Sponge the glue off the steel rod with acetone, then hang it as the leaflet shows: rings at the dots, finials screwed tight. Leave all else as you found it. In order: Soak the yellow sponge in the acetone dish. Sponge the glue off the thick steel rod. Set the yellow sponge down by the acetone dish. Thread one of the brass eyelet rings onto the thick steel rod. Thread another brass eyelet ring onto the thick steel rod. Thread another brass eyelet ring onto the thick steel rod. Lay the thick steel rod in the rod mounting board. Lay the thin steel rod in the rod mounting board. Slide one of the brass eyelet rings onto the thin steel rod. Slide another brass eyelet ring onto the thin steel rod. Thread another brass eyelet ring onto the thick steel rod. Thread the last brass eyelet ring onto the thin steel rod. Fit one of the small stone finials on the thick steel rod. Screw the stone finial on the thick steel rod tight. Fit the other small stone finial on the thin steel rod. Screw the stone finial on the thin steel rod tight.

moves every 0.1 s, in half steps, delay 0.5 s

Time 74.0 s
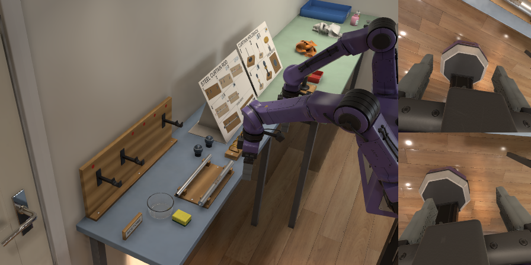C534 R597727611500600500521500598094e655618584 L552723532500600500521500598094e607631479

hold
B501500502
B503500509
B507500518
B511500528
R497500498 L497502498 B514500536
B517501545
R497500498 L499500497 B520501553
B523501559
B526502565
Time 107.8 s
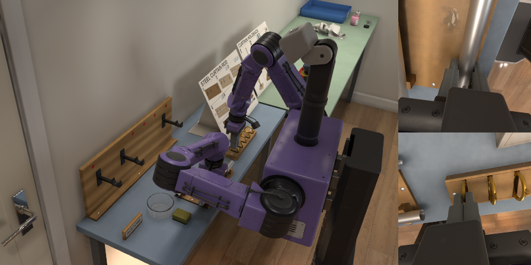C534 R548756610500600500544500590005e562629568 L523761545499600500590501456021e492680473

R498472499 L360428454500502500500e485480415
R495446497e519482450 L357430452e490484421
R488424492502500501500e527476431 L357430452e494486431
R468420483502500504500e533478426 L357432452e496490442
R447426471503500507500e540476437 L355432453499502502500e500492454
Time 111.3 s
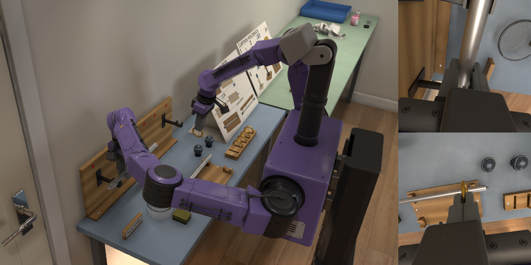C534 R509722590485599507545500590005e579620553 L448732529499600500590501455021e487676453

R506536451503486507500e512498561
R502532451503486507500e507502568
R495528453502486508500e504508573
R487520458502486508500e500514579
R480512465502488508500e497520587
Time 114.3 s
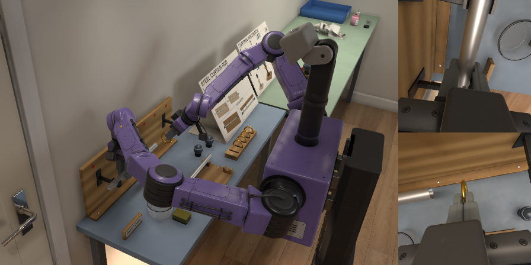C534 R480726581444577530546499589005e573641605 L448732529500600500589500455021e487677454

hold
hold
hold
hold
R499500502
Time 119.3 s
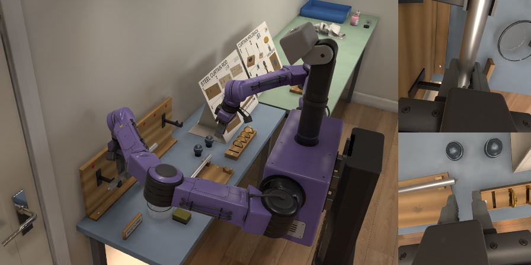C534 R533736604480598509545501589024e620677629 L448732529500600500589500455021e487677454

R515534510
R505518503
hold
hold
hold
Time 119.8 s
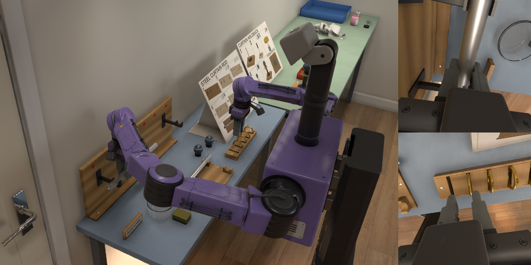C534 R552745619498600500545501589024e635705622 L448732529500600500589500455021e487677454

R499514497
R499528497
R499540497
R500540500e504524491
R500530500e503520492
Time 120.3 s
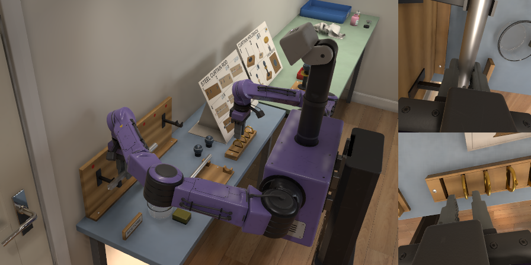C534 R553748620500600500545500589024e636706621 L448732529500600500589500455021e487677454

Re502516494
hold
hold
hold
R501500498500500500476
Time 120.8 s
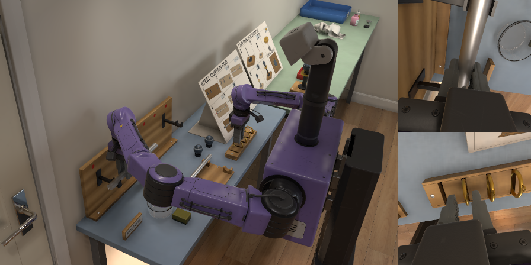C534 R553754620501600500545500589024e636708621 L448732529500600500589500455021e487677454

hold
hold
R500498500
hold
hold
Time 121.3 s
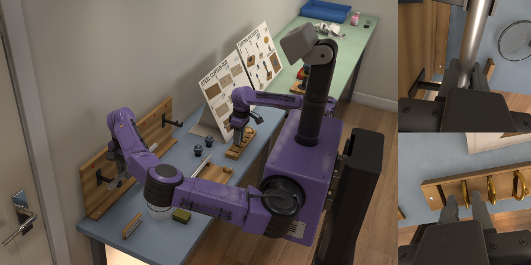C534 R553756620500600500545500589024e636710620 L448732529500600500589500455021e487677454

hold
R500484500
R498466499501500503500
R486440488503500507500
R467422470505500513500
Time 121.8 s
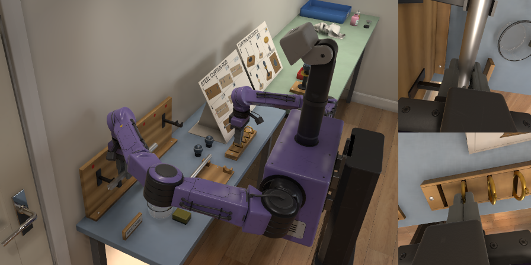C534 R553756620500600500545500589005e636710620 L448732529500600500589500455021e487677454

R431422441514500526500
R400432416519500539500
R376444397525500548500
R362448393526500554500e403330536
R352452398527498557500
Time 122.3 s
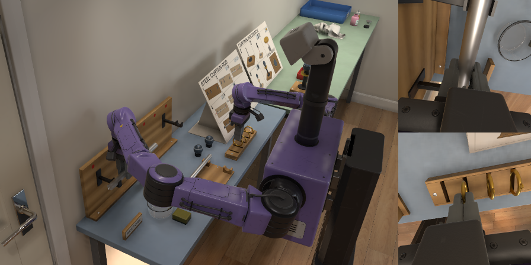C534 R552750619498600501545500589005e636708621 L448732529500600500589500455021e487677454

R343456404525496556500
R333462414522494553500
R327466427520494549500
R321470440519496547500
R323472448519496544500
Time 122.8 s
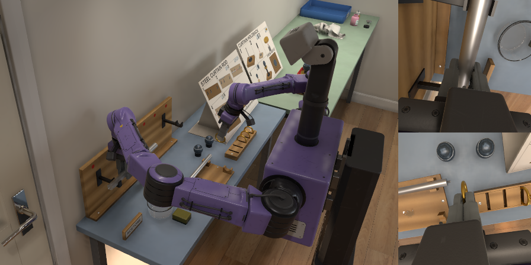C534 R530737603472595517547498588005e624687628 L448732529500600500589500455021e487677454

R343478440516496537500e354478433
R373484431510496528500
R413490432505498518500
R446494444503498509500
R472496462
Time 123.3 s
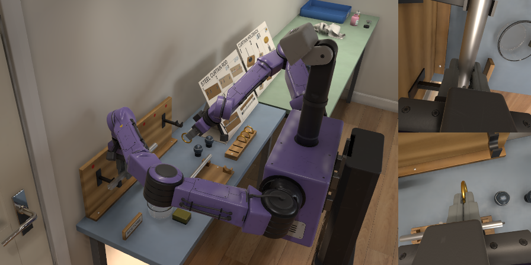C534 R497730588443576531546499589005e591655622 L448732529500600500589500455021e487677455

hold
hold
hold
hold
R493500488
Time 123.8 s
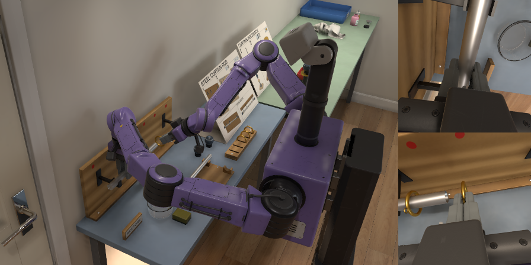C534 R476727576432565534545500589005e567651609 L448732529500600500589500455021e487677455

R486500474
R475500452
R468500437e451502455
R469500436
R474500446
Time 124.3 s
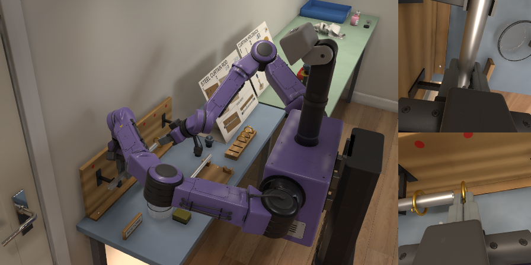C534 R475727574432564534545500589005e565651607 L448732529500600500589500455021e487677454

R485504466
R495508482
hold
R501506498500500500510
R500502500500500500508
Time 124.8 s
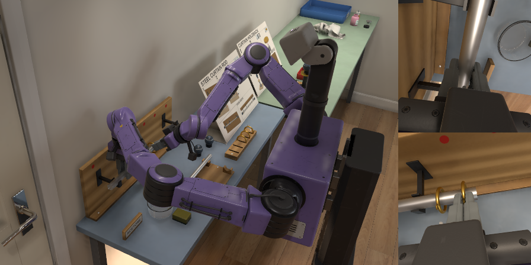C534 R469727565432565535545500589005e558651601 L448732529500600500589500455021e487677455

hold
hold
hold
hold
R511492495
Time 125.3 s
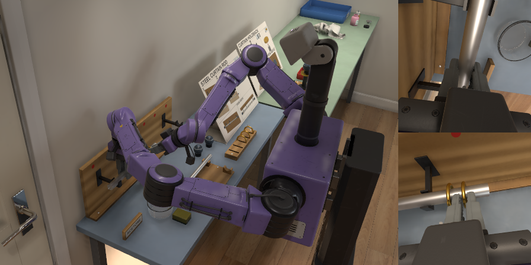C534 R468728561432564534545500589014e554651597 L448732529500600500589500455021e487677454

R523482491
R549470492498500496500
R575466503496500492500e552470530
R601482532491500484500e580480561
R620504566488500475500e603498586
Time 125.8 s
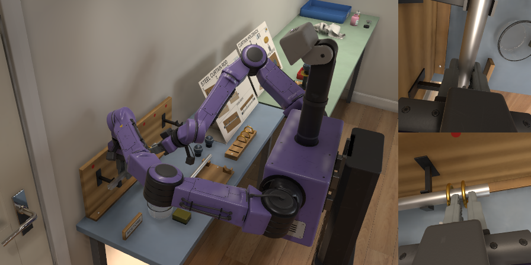C534 R468728561432564534545500589013e554652597 L448732529500600500589500455021e487677454

R629522592485502468500e625518604
R633530604483502464500e642538605
R633532607481502463500e655556599
R633532611481500463500e665576587
R630532612481500463500e671594572
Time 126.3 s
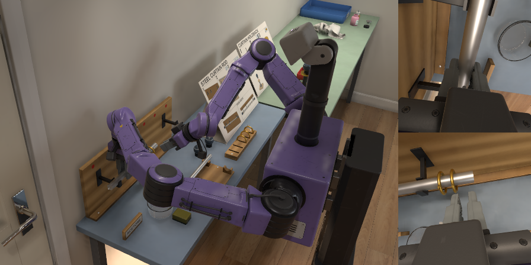C534 R481724563435569532545500590013e561647601 L448732529500600500589500455021e487677455

R629532613481500463500e669620553
R629532613482500462500e661644533
R627532612482500462511
R628534610482500462500
R628532610482500462500
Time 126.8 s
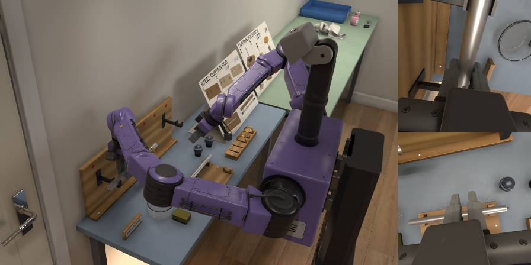C534 R507729584453585524545500589013e590655622 L448732529500600500589500455021e487677454

R631532610482500462500
R629532609482500462500
R618542596485500466500
R598552580488500471500
R564554552492500480500
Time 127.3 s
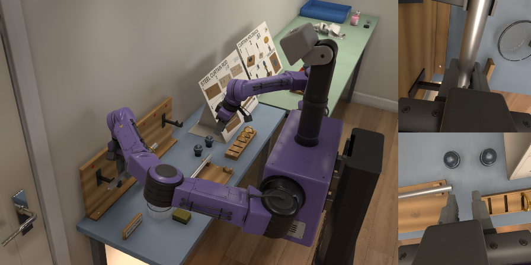C534 R532735608475596512545500589024e623684629 L448732529500600500589500455021e487677454

R534550528
R515534510
hold
hold
R500500500
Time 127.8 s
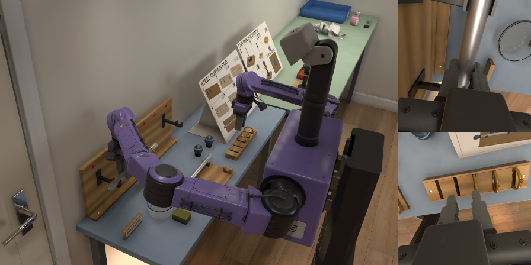C534 R555743627497600501545501589024e637708620 L448732529500600500589500455021e487677454

hold
hold
R500514500
R497528501
R497540501
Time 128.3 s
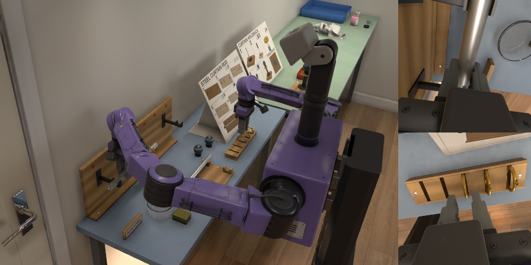C534 R558748629500600499545500589024e639711618 L448732529500600500589500455021e487677454

R498540499
R501530498
hold
hold
hold
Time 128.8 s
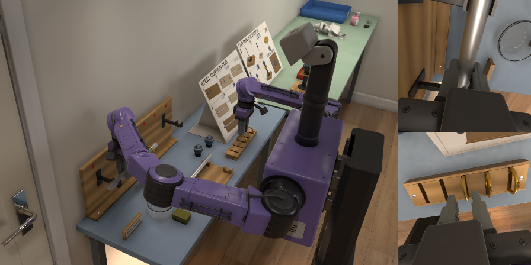C534 R557751629500600500545500589024e639711618 L448732529500600500589500455021e487677454

R500500500
R500500500500500500476
hold
hold
hold
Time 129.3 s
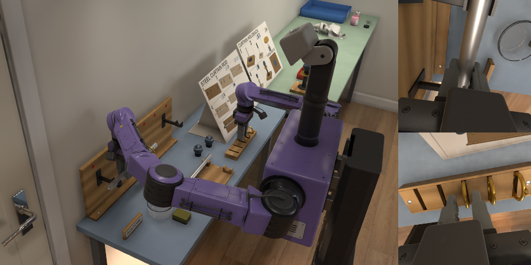C534 R557755629500600500545500589024e639713617 L448732529500600500589500455021e487677454

hold
hold
R500484500
R498468499502500501500
R489442488502500504500e492480512
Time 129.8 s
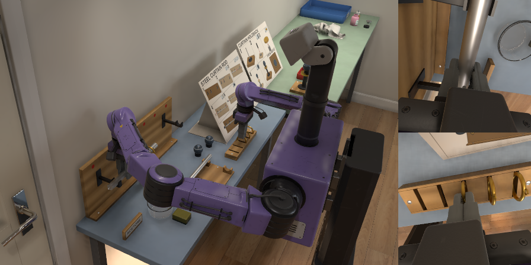C534 R557756629500600500545500589005e639713617 L448732529500600500589500455021e487677454

R473426472506500509500e486474517
R441426441511500519500e477472523
R411438414516500530500
R391452393518500538500
R381458384520500542500
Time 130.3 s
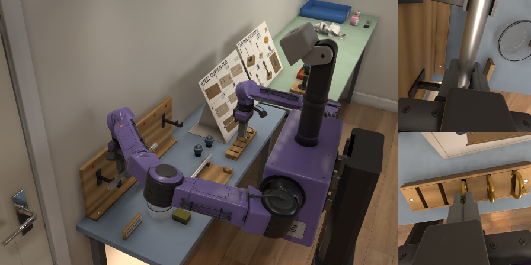C534 R557753629500600500545500589005e639712617 L448732529500600500589500455021e487677454

R375460382520500545500
R371460384521500548500e390314534
R361462395521498548500e364302512
R351464402519496547500e338314483
R339468416518494546500
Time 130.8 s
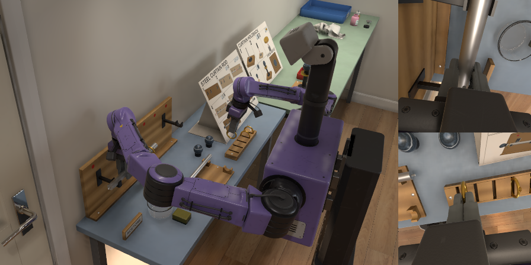C534 R543740615484598509545499589005e634705623 L448732529500600500589500455021e487677454

R331470429518494546500
R327472442519496544500
R330474448518496541500e345462437
R352480441514496533500
R380484434509498526500
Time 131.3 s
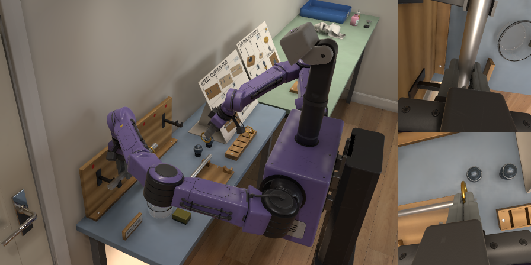C534 R516732595456586525547498588005e610669628 L448732529500600500589500455021e487677454

R419490434506498516500
R450494445
R474498463
hold
hold
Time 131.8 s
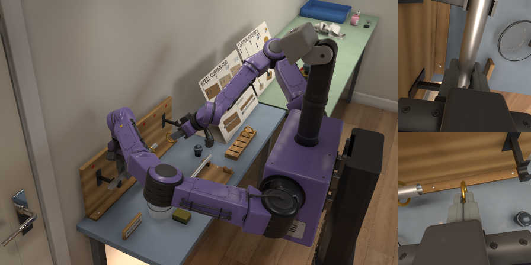C534 R483728583435569534546499589005e577652616 L448732529500600500589500455021e487677455

hold
hold
R497498493
R493500486
R486500471
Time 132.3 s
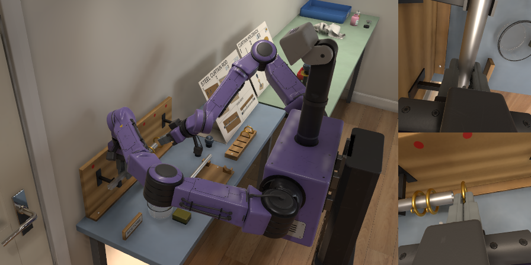C534 R475727575432564535545500589005e565651607 L448732529500600500589500455021e487677455

R481500461e471502475
R481498461
R485500468
R492504480
R497510491
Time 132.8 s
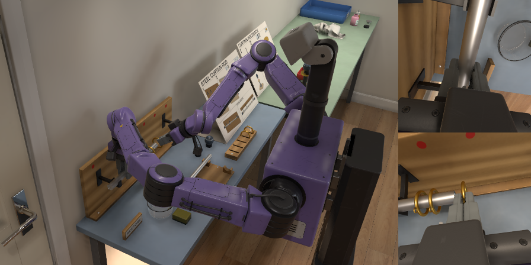C534 R474727573432564535545500589005e564651607 L448732529500600500589500455021e487677454

hold
R501506498500500500510
R502502501500500500508
hold
hold
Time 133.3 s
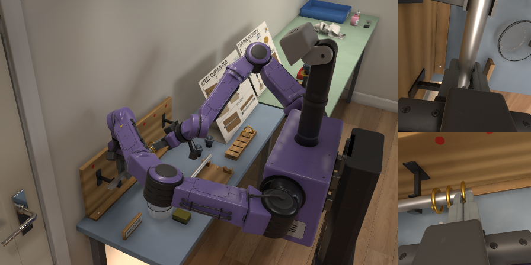C534 R471727567432564535545500589005e559651602 L448732529500600500589500455021e487677455

R501498498
hold
hold
R500500500
R500500500
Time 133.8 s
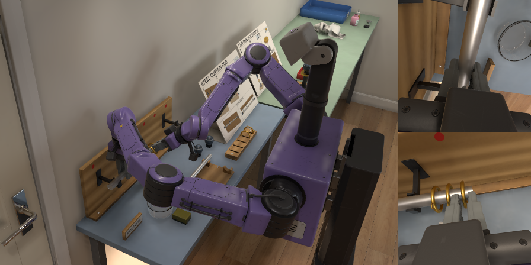C534 R471728567432564535545500589013e558651601 L448732529500600500589500455021e487677455

hold
hold
R511490495
R522480488500498500500
R544474481503484492500
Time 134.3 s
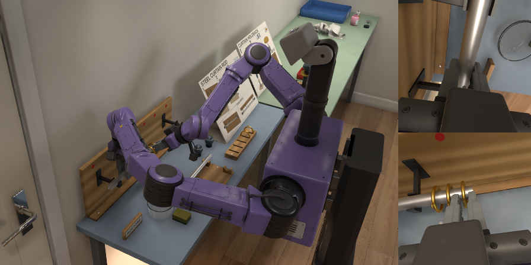C534 R471728567432564535545500589013e558651601 L448732529500600500589500455021e487677454

R561478481506470480500e551484535
R568496485511448466500
R565518493514430454500
R560536500516418448500
R560542504517414446500e551534556
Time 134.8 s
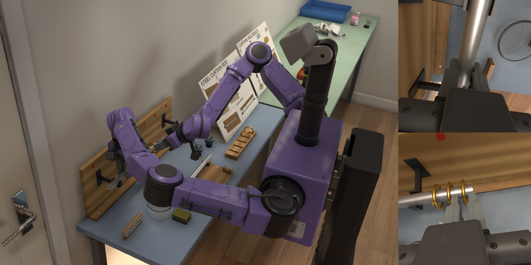C534 R473726566432564534544500590013e559650602 L448732529500600500589500455021e487677454

R562544505517412446500e541538547
R563544506517412446500e526538537
R565544507515412445500e512536525
R565542510516412443500e499530516
R567542511516412443500e486528507
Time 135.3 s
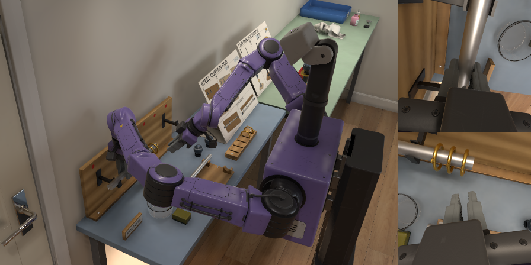C534 R485728564441579514503485599013e570650610 L448732529500600500589500455021e487677454

R565542515517414446527e474526499
R557562512514426454500e465530495
R544580510511444462500e458536494
R527580506507466476500
R514566504
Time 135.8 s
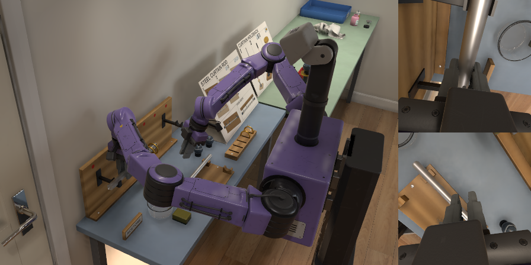C534 R498737566471596498441484579013e575657618 L448732529500600500589500455021e487677454

R506540502
hold
hold
hold
hold
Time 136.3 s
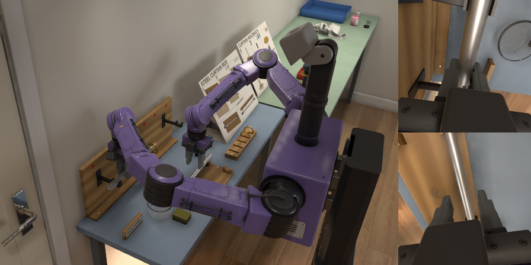C534 R507750568499600499411500546040e569663617 L448732529500600500589500455021e487677454

R501512498
R501524498
R501538498
R500544500
R500544500
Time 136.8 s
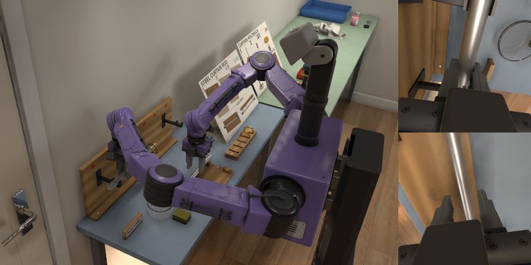C534 R508754568500600500411500545040e567665617 L448732529500600500589500455021e487677454

R501538498
R501524498
R501512498
hold
R500502500500500500460
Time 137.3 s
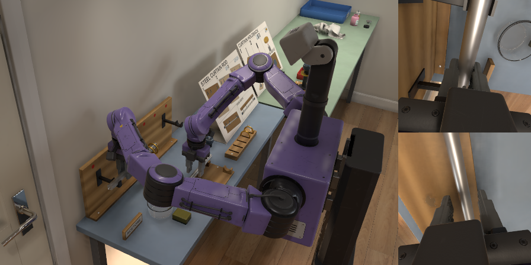C534 R508760568500600500411500545040e566667617 L448732529500600500589500455021e487677454

R500500500
hold
hold
hold
hold
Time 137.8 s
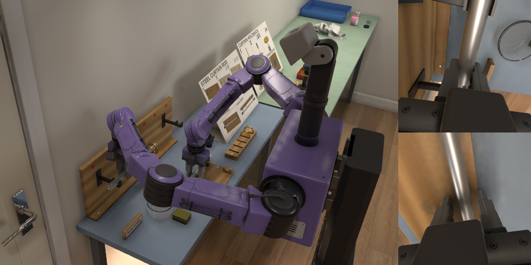C534 R508764568500600500411500545038e564669616 L448732529500600500589500455021e487677454

R500486500e507500504
R500470500
R499442504
R497418515
R492400540e546462514
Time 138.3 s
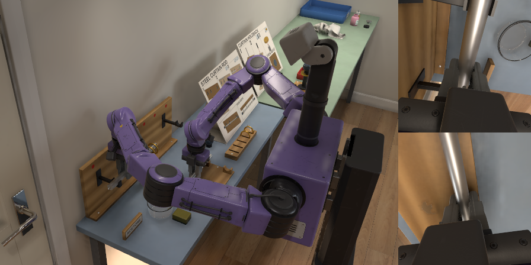C534 R508764568500600500411500545017e564669616 L448732529500600500589500455021e487677454

R487392569e556470521
R482390594e561480524
R479392606
R470400610
R458414605
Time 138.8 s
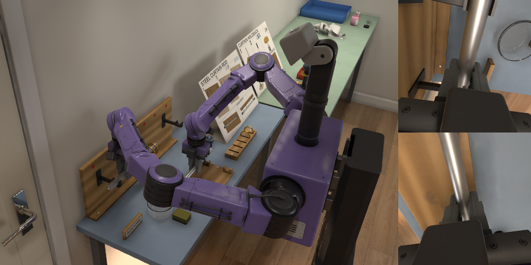C534 R507755569500600500411500545017e567667617 L448732529500600500589500455021e487677454

R439438591
R423462576
R418486558
R424502545e442518478
R446516531
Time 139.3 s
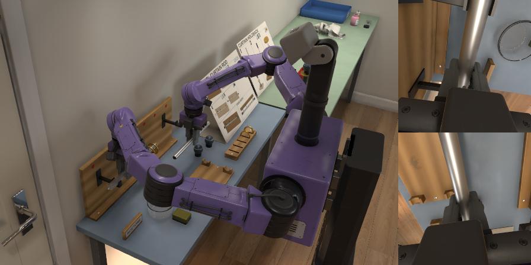C534 R503734588500600499411500545017e578662621 L448732529500600500589500455021e487677454

R466526518
R484532509
R494530501
R500522500
hold
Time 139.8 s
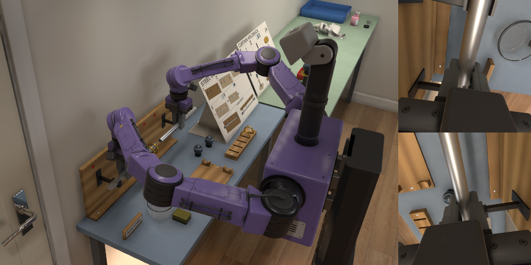C534 R489728602501600499411501545017e571661618 L448732529500600500589500455021e487677454

hold
hold
hold
R499500497
R497500493
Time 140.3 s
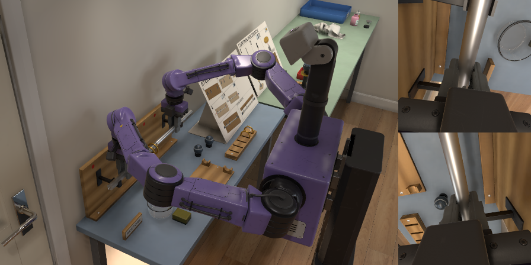C534 R486733603500600500411500545017e567664617 L448732529500600500589500455021e487677454

R497500491
R496500488
R495500489
R495500489
R497500491
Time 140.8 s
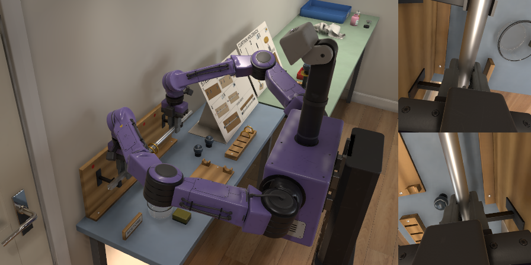C534 R486734603500600500411500545017e567665617 L448732529500600500589500455021e487677454

R497498491
hold
hold
hold
hold
